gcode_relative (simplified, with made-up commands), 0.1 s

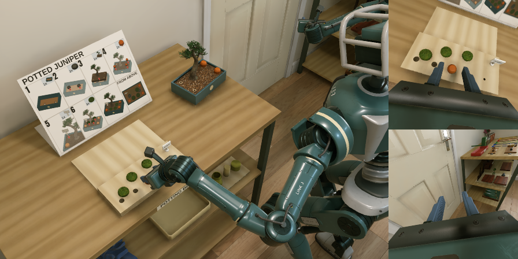R 516 -390 950, 58 -76 -30, -78 -62 4, 42. L 377 630 901, 69 7 -72, 9 -100 -1, 44. Base. Camera -286 1052 1957, 49 -46 -74, -68 -73 0

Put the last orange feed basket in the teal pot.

T2 G91 G1 X5.6 Y0.2 Z-5.0 A-0.2 B0.2 C0.3 S44.1
